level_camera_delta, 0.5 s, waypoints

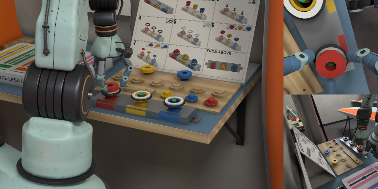R -113 517 1246, 0 100 0, -98 0 -21, 55, tips 0 -35 146, 31 17 147, -31 18 146. Camera 1431, -2 41 91, 100 4 0

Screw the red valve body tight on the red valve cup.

R500500500500382500501t500499500i500500500m500500500
